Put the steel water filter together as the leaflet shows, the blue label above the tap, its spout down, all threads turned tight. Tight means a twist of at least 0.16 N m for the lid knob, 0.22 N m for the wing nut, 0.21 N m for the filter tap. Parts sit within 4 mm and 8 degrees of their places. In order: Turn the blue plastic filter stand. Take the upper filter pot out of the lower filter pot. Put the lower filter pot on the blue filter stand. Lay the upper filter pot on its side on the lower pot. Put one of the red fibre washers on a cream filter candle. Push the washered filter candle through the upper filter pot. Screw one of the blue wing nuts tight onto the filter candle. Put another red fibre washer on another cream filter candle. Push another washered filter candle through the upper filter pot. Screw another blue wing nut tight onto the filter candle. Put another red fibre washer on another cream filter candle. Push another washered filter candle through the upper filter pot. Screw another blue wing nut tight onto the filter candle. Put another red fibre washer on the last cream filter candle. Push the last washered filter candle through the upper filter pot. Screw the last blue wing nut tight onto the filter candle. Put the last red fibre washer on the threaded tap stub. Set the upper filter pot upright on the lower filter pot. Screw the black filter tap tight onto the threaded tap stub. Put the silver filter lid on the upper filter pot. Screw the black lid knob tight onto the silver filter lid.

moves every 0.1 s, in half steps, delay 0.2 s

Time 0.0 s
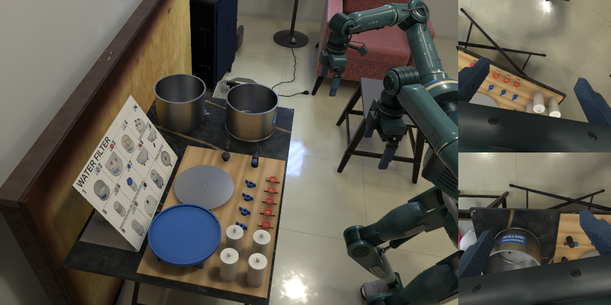C544 R593702540501600500506500400110e660652573 L602686441500600500507500400110e627645371

hold
B501499499
B503496498
B507491495
B510486493
B514481491
B517478489
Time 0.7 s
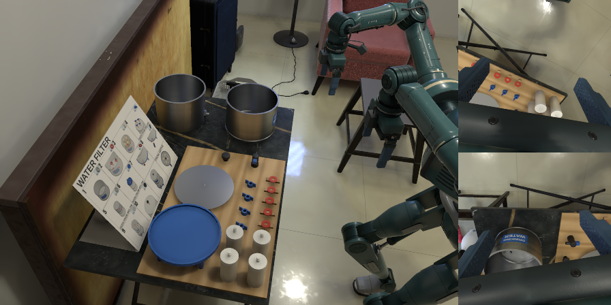C544 R592702542500600500506500400110e659652575 L601686443499600500506500400110e625645373

B520474486
B521471484
B523467483
B525465482
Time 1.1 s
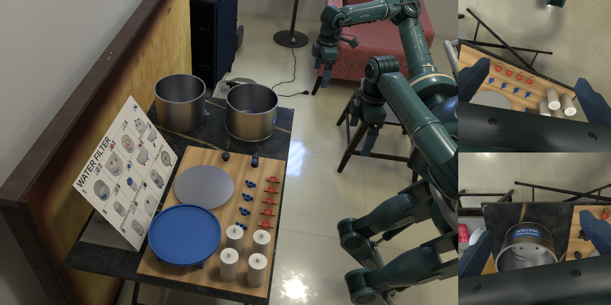C544 R587702554500600500502500400110e656652584 L593686454499600500503500400110e615645384

B527463481
B528462480
B529462480
B529461480
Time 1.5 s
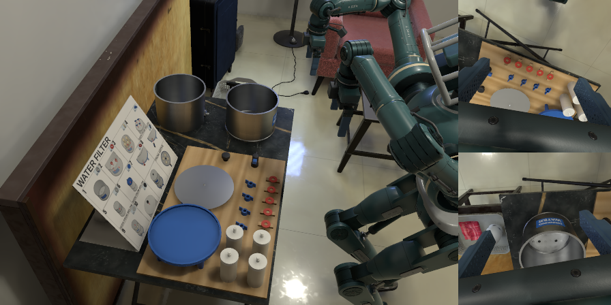C544 R582702573500600500497500400110e652652600 L582686474500600500498500400110e600645402

B528461480
B527462480
B527463481
B525466482
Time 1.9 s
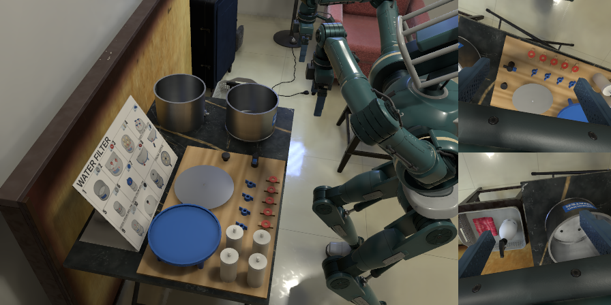C544 R576702596501600500491500400110e647652618 L570686496500600500492500400110e585645424

B524468483
B521471485
B519474487
B516478489
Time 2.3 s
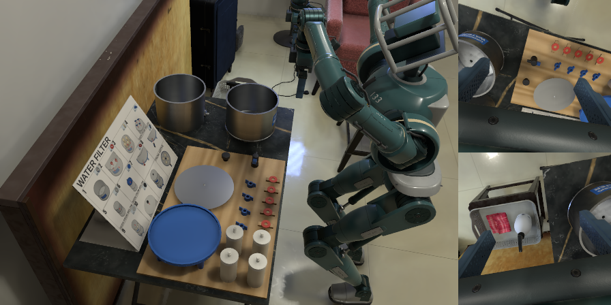C544 R572702616501600500486500401110e645652634 L561686517500600500486499401110e571645444

B513482491
B510487493
B507491495
hold
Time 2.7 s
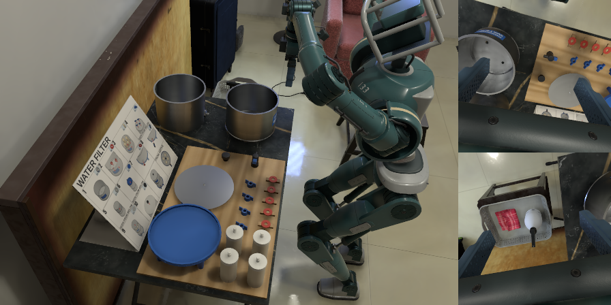C544 R570702629501600500482500402110e643652645 L556686531500600500483499401110e564645457

hold
hold
hold
hold
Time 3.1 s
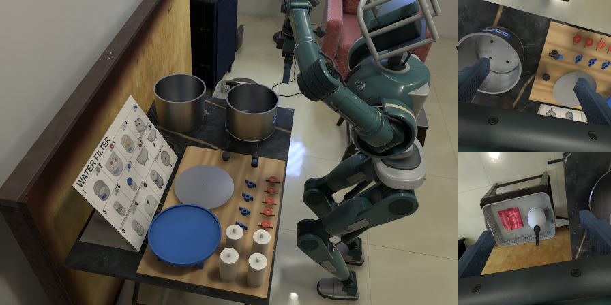C544 R570702632501600500481500402110e643652648 L555686534499600500482499402110e562645461

hold
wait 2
R494502498496506502500
R481504492485520507500
R463506489473540512500e498506504
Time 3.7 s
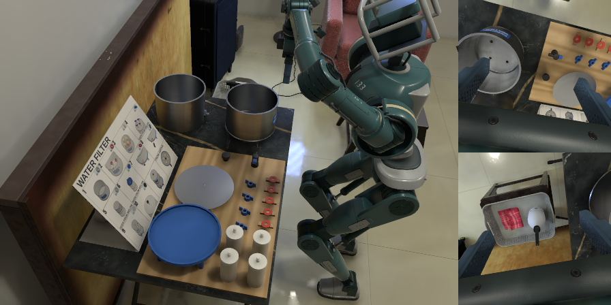C544 R570702632501600500481500402110e643652648 L555686534499600500482500402110e562645461

R445504488461558517500e498508506
R428496492450574520500e497512508
R413488503440590519500e497516510
R402480522430602517500e497520512
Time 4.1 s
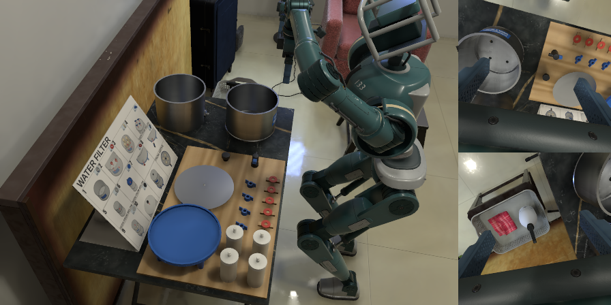C544 R563703630491598483457481412110e642653648 L555686534499600500482500402110e562645461

R396470548424608516500e497520512
R400464574421610514500e499520512
R410462595423606512500e499520512
R425466606427596512500e499520510
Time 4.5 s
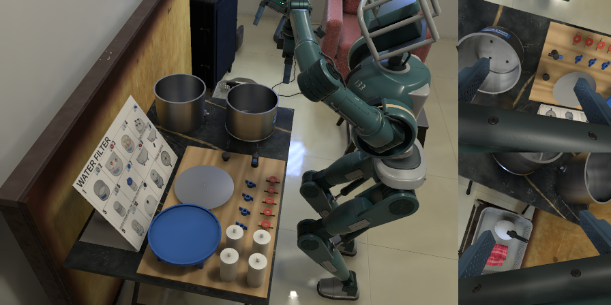C544 R543699634457580458419445478110e641657650 L555686534499600500482500402110e562645461

R445472608435582511500e501516508
R464480597447566510500e502514506
R478486574461548509500e502508504
R489494543480528504500e502506502
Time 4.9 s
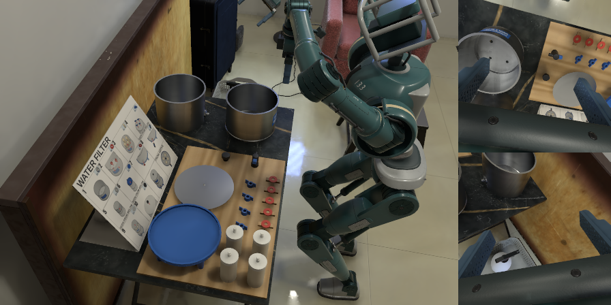C544 R527692655424554465437452561110e641660652 L555686534499600500482500402110e562645461

R497496518492510501500e502504502
Re502502500
hold
hold
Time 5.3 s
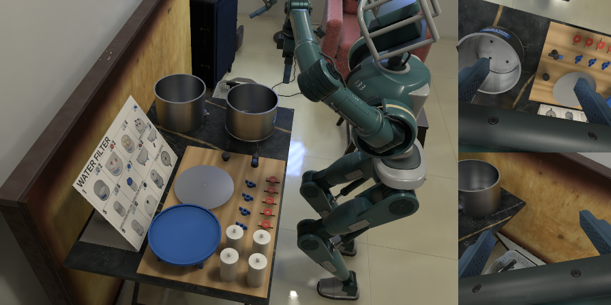C544 R523690666415546474456463582110e641662653 L555686534499600500482500402110e562645461

hold
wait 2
R502500502500502500500
R506498506
R511496511498504500500
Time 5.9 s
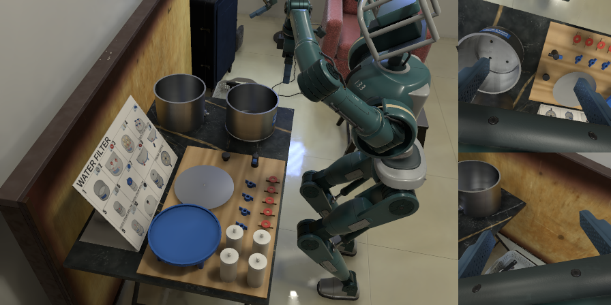C544 R524690666415545474456463582110e641662653 L555686534499600500482500402110e562645461

R515496515496504500500
R519496518496506502500
R522498522496506502500
R528498526494508500500
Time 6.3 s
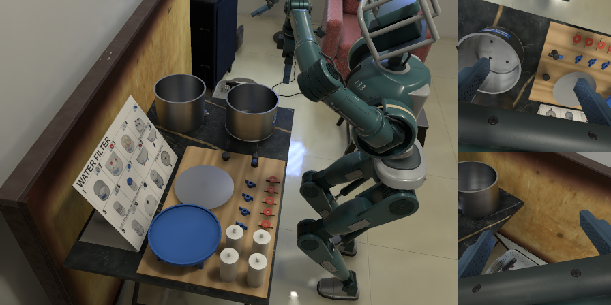C544 R526689668414545476458465584110e643662653 L555686534499600500482500402110e562645461

R530498528492508499500e526516506
R532500529492508499500e530522506
R532504529490510499500e530522504
R532506527490510501500e530522504
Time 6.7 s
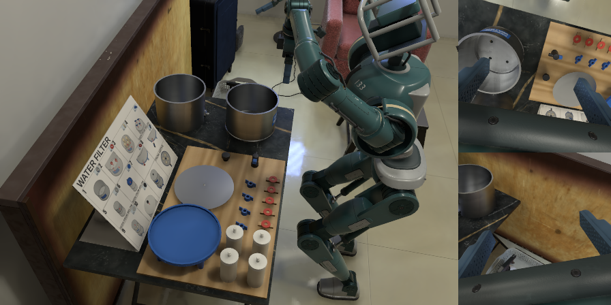C544 R532689674412543479463469588110e648664654 L555686534499600500482500402110e562645461

R532508525488510501500e528526506
R530512522486508499500e526532506
R529516518484508499500e524534506
R523518514484508499500e522536506
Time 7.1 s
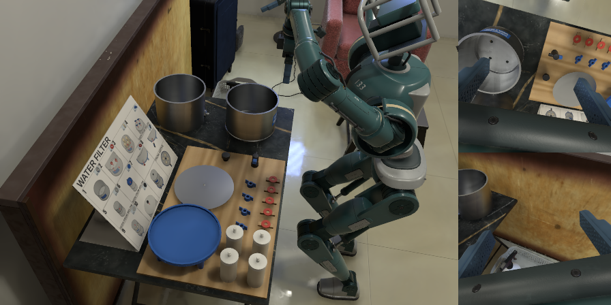C544 R539690680411542482470476592110e654670655 L555686534499600500482500402110e562645461

R519520508484506499500e515538507
R512524503482504499500e507540509
R506524496482502499500e506538506
R499524490482502499500e499540508
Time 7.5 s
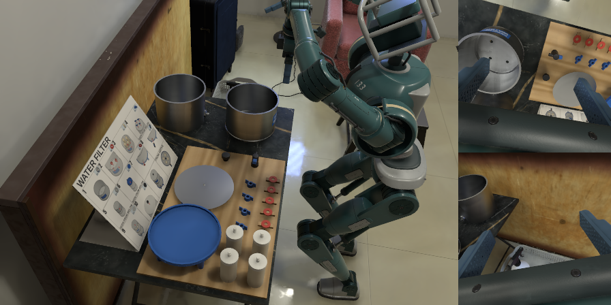C544 R544694682410540481474488596110e658677657 L555686534499600500482500402110e562645461

R493522483482500497500e495542508
R486518477484498497500e487540509
R480516472486496497500e481534509
R475512466486494497500e477530508
